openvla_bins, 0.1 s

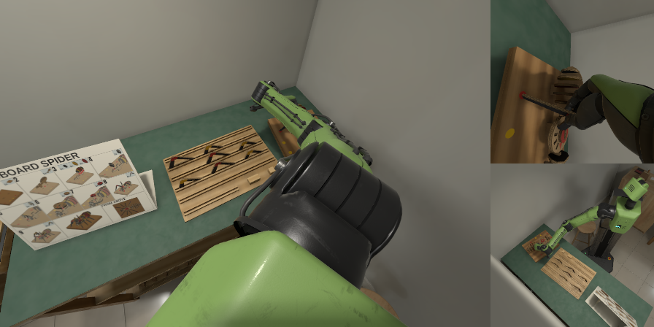R 215 -195 834, 60 67 44, 43 -73 53, 1, tips 16 39 125, 25 55 126, 6 55 125, -10 43 56. Base. Head -52 58. Camera 731, 0 -53 -85

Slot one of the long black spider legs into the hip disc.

128 128 128 128 128 128 0 128 128 128 128 128 128 128 128 128 128 128 128 128 128 128 128 128
